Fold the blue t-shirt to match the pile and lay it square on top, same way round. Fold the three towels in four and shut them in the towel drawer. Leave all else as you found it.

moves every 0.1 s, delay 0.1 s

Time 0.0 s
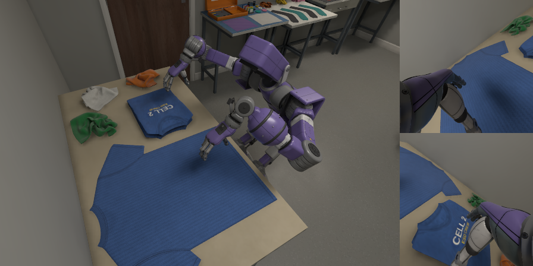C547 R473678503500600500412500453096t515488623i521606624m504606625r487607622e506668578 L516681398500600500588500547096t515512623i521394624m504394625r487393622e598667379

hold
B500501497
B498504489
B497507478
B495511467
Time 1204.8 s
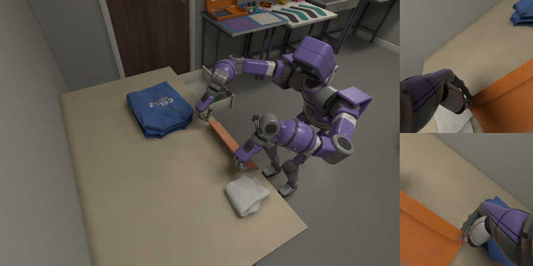C547 R510700465513599507413515453000t515540623i522555625m504555625r488549622e552668542 L548700395514599508587484547000t517457622i522441625m504445624r487447622e634671390

R487493493498501503500 L487494492498500503500
R490495495499500503500 L490494494
R492496496e502496497 L493496496499500502500
R496498498499500501500e501495500 L496498498
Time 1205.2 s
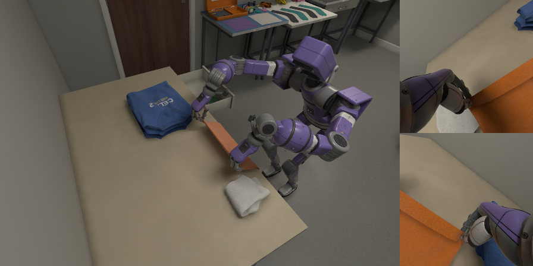C547 R504698463510599506413511453000t515540623i522555625m504555625r488549622e552667538 L542698392510599506587488547000t517457622i522441625m504445624r487448622e630670393

Re500498501
hold
hold
hold
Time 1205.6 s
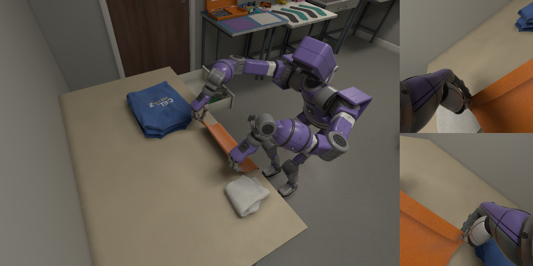C547 R504698462510599505412511453000t515540623i522555625m504555625r488549622e553666537 L542698392509599505588489547000t517457622i522441625m504445624r487448622e630670393

hold
hold
hold
hold
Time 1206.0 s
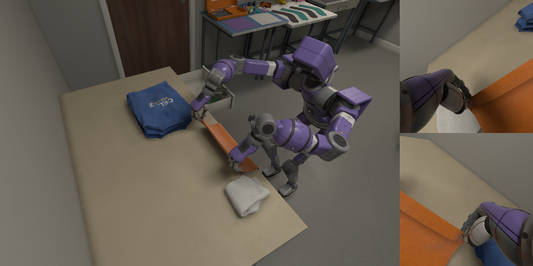C547 R504698462509599505412511453000t515540623i522555625m504555625r488549622e553666537 L542698392509599505588490547000t517457622i522441625m504445624r487448622e630670393

hold
hold
hold
hold
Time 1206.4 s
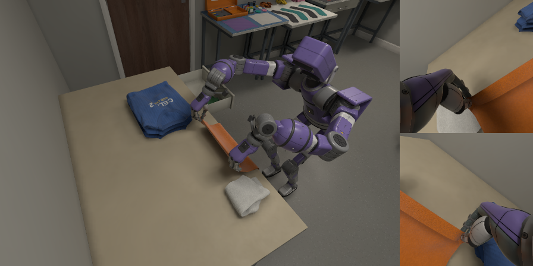C547 R504698462509599505412511453000t515540623i522555625m504555625r488549622e553666537 L542698392509599505588490547000t517457622i522441625m504445624r487448622e630670393

hold
hold
hold
hold
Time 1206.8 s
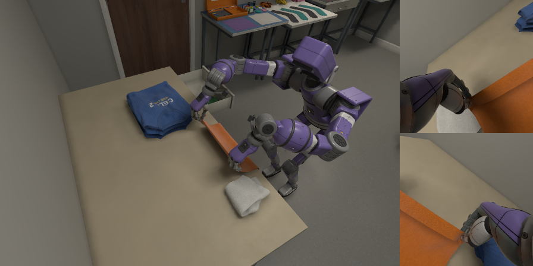C547 R504698462509599505412511453000t515540623i522555625m504555625r488549622e553666537 L542698392509599505588490547000t517457622i522441625m504445624r487448622e630670393

hold
hold
hold
hold
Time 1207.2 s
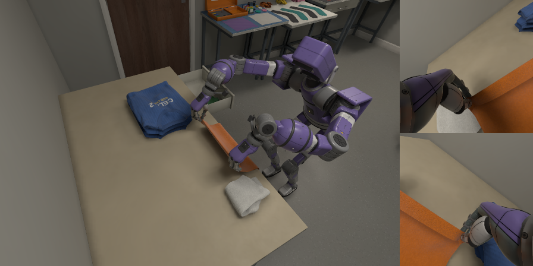C547 R504698462509599505412511453000t515540623i522555625m504555625r488549622e553666537 L542698392509599505588490547000t517457622i522441625m504445624r487448622e630670393

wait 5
R499500500
R498500499 L499500499
R496500498500500501500 L496500497499500501500
R493500497499500502500 L493500496
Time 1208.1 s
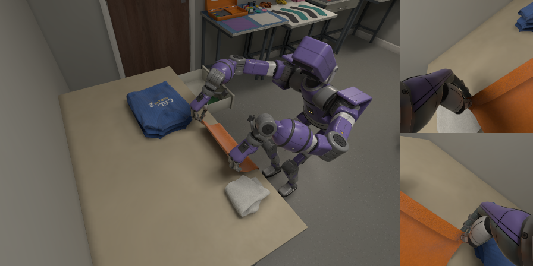C547 R503698462509599505412511453000t515540623i522555625m504555625r488549622e553666537 L541698392509599505588490547000t517457622i522441625m504445624r487448622e630670393

R491500496499500502500 L491500495499500502500
R488500494499500503500 L489499494498500502500
R487499492499500503500 L487499493498500503500
R485499491498500504500 L485499492498500503500t500485494
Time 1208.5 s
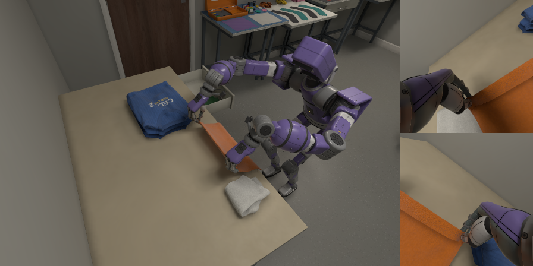C547 R500698460507600504412508453000t515540623i522555625m504555625r488549622e553667535 L538698390507600504588492547000t517457622i522441625m504445624r487448622e628670395

R485500492498500504500 L486500492498500504500
R487500493498500503500 L487500493498500503500
R490500495499500503500 L490500495498500503500
R492499496 L492499496t500485493i498513495
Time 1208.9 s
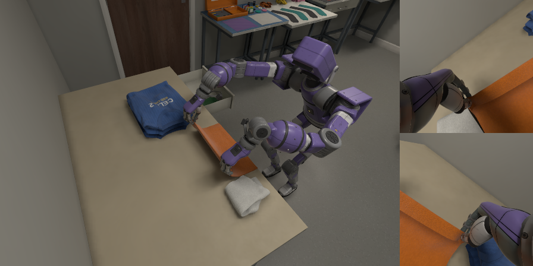C547 R493698457502600501412502453000t515541623i522555625m504556625r488549622e553667530 L531698387502600501588498547000t517457623i522441625m503445624r487448622e624670398

R494500497499500502500 L494500497
hold
hold
hold
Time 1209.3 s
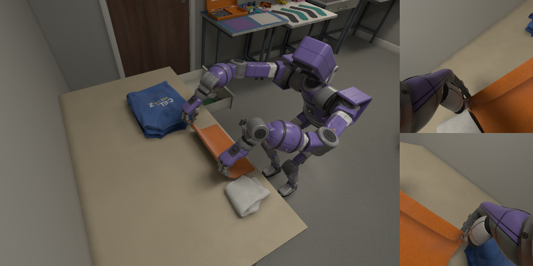C547 R491697455500600500412500453000t515541623i522555626m504556626r488549622e553667528 L529698386501600500588499547000t516457622i520441625m503445624r487448622e623670399

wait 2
R502500501 L502500500500500501500
R505499502 L505499502
R509499503 L509498503
R511498504 L511498504
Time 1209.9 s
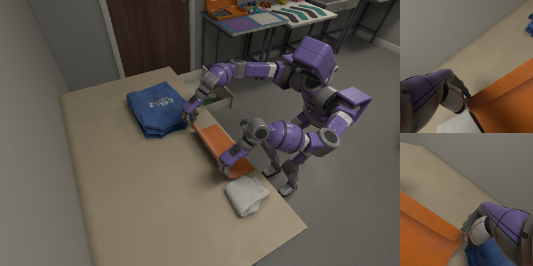C547 R492698456500600500412500453000t515541623i522555626m504556626r488549622e553667529 L530698386500600500588500547000t516457622i520441625m503445624r487448622e624670398

R513499506 L514500506e515499489
R516500508500500499500 L516500507
R517501508 L517501508
R517503509e499500518 L517503509
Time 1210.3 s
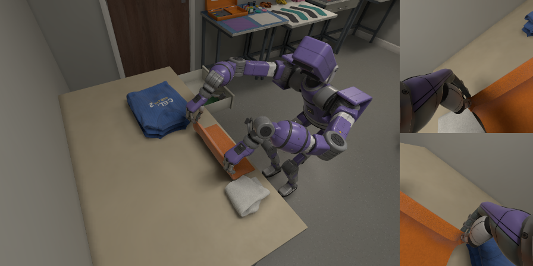C547 R498697458500600500412500453000t515541623i522555626m504556626r488549622e553668535 L535697388499600500588501547000t516457622i520441625m503445624r487448622e629670394

R516505509e499499516 L517505509
R515506509 L516505508
R515506508 L516507508
R515507508 L515508508
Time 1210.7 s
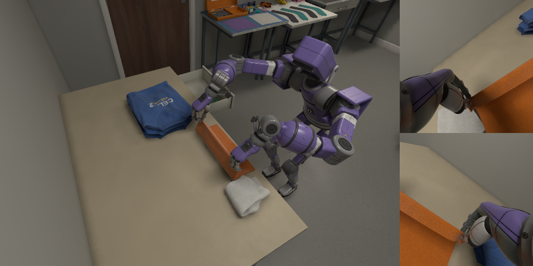C547 R505699461500600500412500453000t515541623i522555626m504556626r488549622e552668542 L542699392499600500588501547000t516457622i520441625m503445624r487448622e635672389

R515509508 L515509508
R514510508501500499500 L515509508
R513510508501500498500 L514510507501500499500
R513511507501500498500 L513511507501500498500
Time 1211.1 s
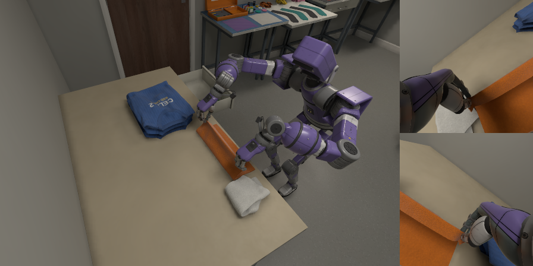C547 R511702465500600500412500453000t515541623i522555626m504556625r488549622e552670548 L549702395500600500588501547000t516457622i520441625m503445624r487448622e640675387

R512513507501500498500 L512513506502500498500
R511514506502500498500 L511514506502500498500
R510515506502500497500 L510515505501500497500
R508515505501500497500 L508515504501500497500
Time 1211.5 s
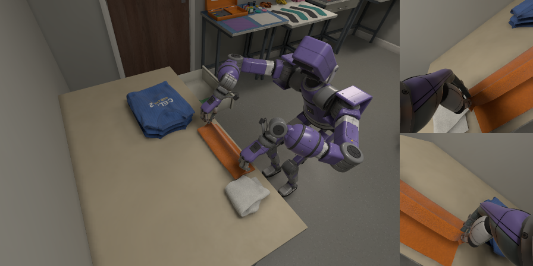C547 R516707468503600502412503453000t515541623i522555626m504556625r488549622e552672551 L554707398502600502588498547000t516457622i520441625m503445624r487448622e644677385

R505515503501500497500 L505515503501500497500
R503513501501500498500 L503513502502500498500
R501510501501500498500e500500500 L502510501501500498500
R501508501501500498500 L501508500501500498500
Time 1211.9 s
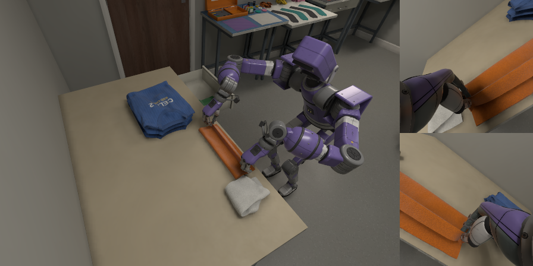C547 R518713469506600503412507453000t515540623i522555625m504556625r488549622e552675552 L556713400505600503588494547000t516457622i520441625m503445624r487448622e645680384

L500504500
hold
hold
R497499498 L497498499e497495501
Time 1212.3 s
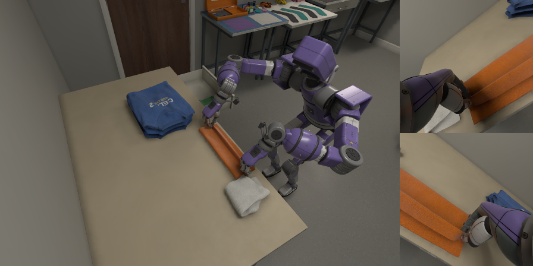C547 R519715469508600504412509453000t515540623i522555625m504555625r488549622e553675552 L557715400507600504588492547000t516457622i520441625m503445624r487448622e645681385

R494498496500500501500 L493497498t501485494
R494498496t501513495i498490496m500496498r500502500 L494497498t501490496i500510497m501502499r500499500
R498498498t500503499i498498499m500500499r500507500 L498498499t499501500i500504499m501498501r500495500
R501498500t500494501i499505500m500505500r500510500 L501498500t499509502i500499500m500495501r500492500
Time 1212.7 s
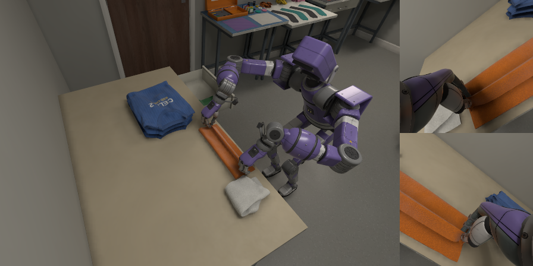C547 R517715468507600504412509453000t515540623i522555626m504556625r488550622e552674551 L555714399507600504588492547000t516457623i521441625m504445624r487447622e643679385

R502499501t500495501i500503500m500502500 L502499501t499509502i500499500
R502499502t500489501i500508500m500508500r500509500 L502499501t499513501i500494500m500492500r500492500
R502499502t500496500i500503500m500502500r500503500 L503499501t500505500i500498500m500498500r500498500
R503498502t500493500i500506500m500506500r500507500 L503498502t500506500i500494500m500494500r500494500
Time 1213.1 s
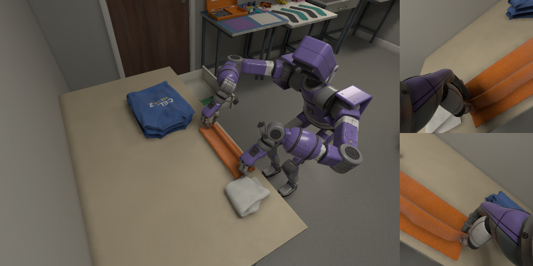C547 R518714468507600504412508453014t515532625i521562626m504562625r488562622e552674551 L555714399507600504588492547016t515469624i521438625m504438625r487438622e644679385

R504498502499500501500t500498500i500501500m500501500r500502500 L504498502499500501500t500502500i500498500m500498500r500497500
R504497502499500502500t500493500i500506500m500507500r500507500 L504497503499500502500t500507500i500493500m500493500r500492500
R504496502499499502500t500498500i500502500m500502500r500502500 L504496502499500502500t500502500i500498500m500498500r500498500
R503494501499497502500t500494500i500507500m500507500r500506500 L503494501499500502500t500506500i500494500m500494500r500494500
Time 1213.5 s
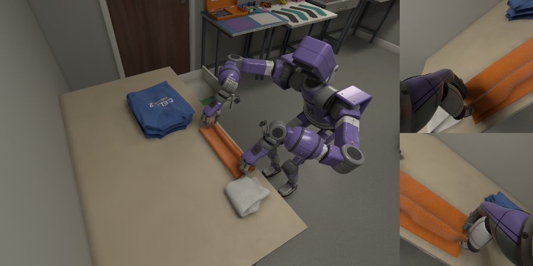C547 R519713469505600503412506453025t515527624i521566625m504567625r488567622e553674553 L557713400505600503588494547027t515474624i521432625m504432625r487431622e645679384

R502492501499495502500t500498500i500502500m500502500r500502500 L502492500499500502500t500502500i500498500m500498500r500498500
R501489500498492502500t500493500i500507500m500506500r500507500 L501489501499500503500t500504500i500496500m500496500r500496500
R501486499498490502500t500498500i500502500m500501500r500502500 L500486501498500503500
R501483499498489503500t500494500i500506500m500506500r500506500 L500483500498500503500t500503500i500497500m500497500r500497500
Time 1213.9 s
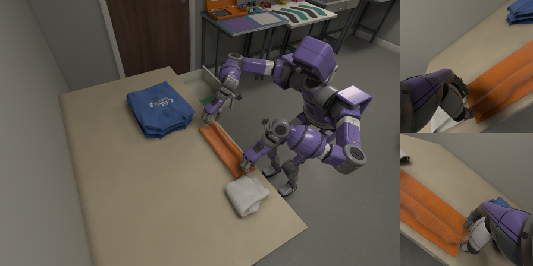C547 R520709469502600501416503445035t515522624i521572626m504572625r488573622e553674555 L558709400502600501588498548034t515478624i521428625m504428625r487428622e647678384

R501480499498489503500t500498500i500501500m500502500r500501500 L500480501498500502500
R500479499498490502500t500495500i500505500m500505500r500505500 L501479500499500502500t500502500m500498500
R500479498498491502500t500498500i500501500m500502500r500501500 L500478501499500503500i500499500r500499500
R500478498498492502500t500495500i500504500m500504500r500504500 L501479500i500499500
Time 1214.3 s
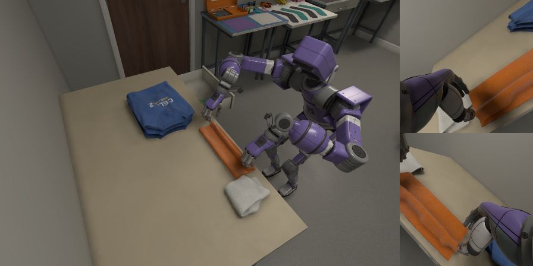C547 R520701469498600499425498433044t515518624i521576626m504576625r488577622e554672557 L558701401498600499588502548039t515480624i521426625m504426625r487425622e647676384

R500478498499492502500t501498500i500502500m500502500r500502500e501490502 L500479500499500502500t500501500i500499500e500488501
R500483499499494501500t501497500i500503500m500503500r500503500 L500483500499500502500
R500488499499495501500 L500488500
R500494499 L500493500
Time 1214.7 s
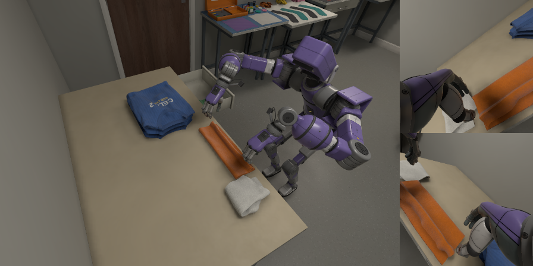C547 R520693468496600497433495426050t515514624i521579626m504580625r488580622e554669558 L558693401495600498588505548041t515481624i521425625m504425625r487425622e647672384

R500497500t500499500
hold
hold
R500504500500503499500t500501500i500499500m500499500r500499500 L500505501500500499500
R501510499501507498500t500503500i500497500m500497500r500497500 L500510502501500498500t500499500i500501500r500501500
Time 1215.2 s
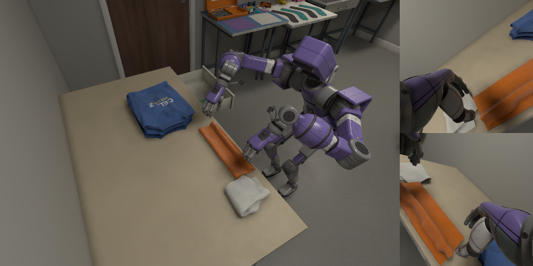C547 R520692468496600496434494425052t515513624i521580626m504580625r488580622e554668558 L558692401495600498588505548041t515481624i521425625m504425625r487425622e647671384

R501517499502511497500t500504500i500498500m500499500 L500517503501500497500m500501500
R502521499503514497500t500510499i500495499m500497499r500496500 L500521504502500496500m500499500
R502523499503516496500t500503500i500497500m500496500 L500524504502500496500t501495500i500503500m500501500
R502523499503516496500t500504500i500496500m500498500r500496500 L500524503502500496500t500499500i500501500m500502500r500501500
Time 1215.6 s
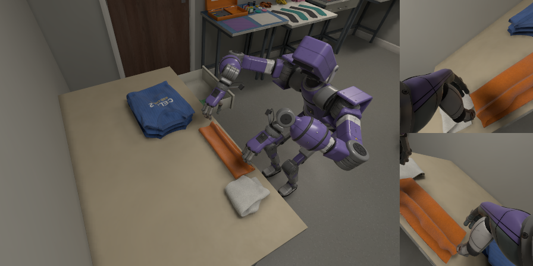C547 R520698468499600499424499435044t515518624i521577625m504578625r488577622e553670556 L558698402499600499588501548039t515480624i521426625m504426625r487426622e646673384

R501524500503514496500t500500501i500499500m500499500 L500524502502500497500t500496500i500503500m500502500
R501524500502510497500t500501500i500499500 L500523501502500497500t500501500i501500500r500501500
R500524501501506499500t500507499i500496500m500497500e499506497 L501524501i501500500
R501522500t499500500i500499500m500498500e500506501 L501523500i500499500e504507498
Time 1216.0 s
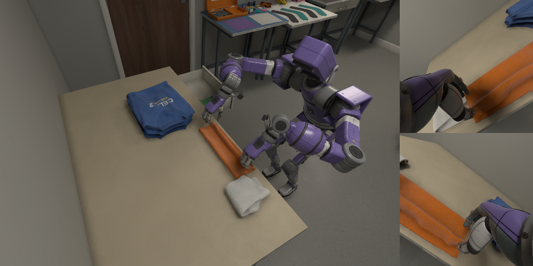C547 R521708468505600502413505451038t515521625i521574625m504576625r488573622e553672552 L558708403504600502588495548034t515477624i521429625m504427625r487426622e645677384

R501519500t500503500i500498500m500499500e500506502 L501519500
R501514500t500497500i500501500m500499500 L500513500
R500507500t500498500 L500507500
hold
